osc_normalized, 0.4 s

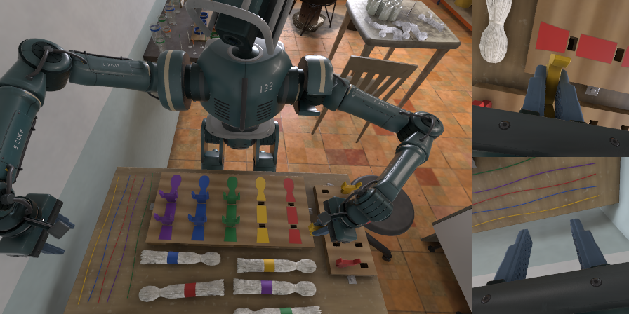R 515 -405 221, -1 0 -100, 100 1 -1, 46. L 430 234 76, 0 -33 -94, -100 -1 0, 11. Base. Camera 650 -20 771, -56 0 -83, -3 100 2

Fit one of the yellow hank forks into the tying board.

[0.000, 0.000, 0.000, 0.000, 0.000, 0.000, 0.17, -0.125, -0.561, -0.058, 0.000, 0.000, 0.000, 0.99, 0.000, 0.000, 0.000]
